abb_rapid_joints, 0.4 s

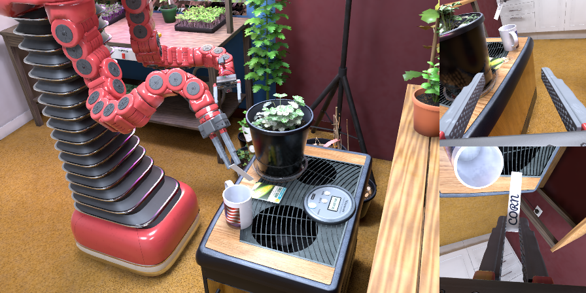R joints -10 9 32 30 -142 35 -74, 667 -279 796, 58 -35 -73, 81 24 53, 17. L joints 24 0 28 24 -48 29 -92, 456 162 737, 40 -89 -23, -92 -39 -10, 80. Torso joints 523. Camera 1084 -1147 1499, -38 74 -56, 91 41 -8
T_ROB_R: MoveAbsJ [-10.4,8.7,31.7,30.0,-142.4,35.3,-73.6], vmax, fine, tool0;
T_ROB_R: g_MoveTo 17.0;
T_ROB_L: MoveAbsJ [24.1,0.2,27.7,23.6,-48.0,29.0,-92.3], vmax, fine, tool0;
T_ROB_L: g_MoveTo 80.0;
Set_torso [522.9];

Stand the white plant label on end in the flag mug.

T_ROB_R: MoveAbsJ [-16.9,8.6,32.9,28.4,-145.4,35.3,-93.2], vmax, fine, tool0;
T_ROB_R: g_MoveTo 12.1;
T_ROB_L: MoveAbsJ [24.1,0.2,27.7,23.5,-48.0,29.0,-92.4], vmax, fine, tool0;
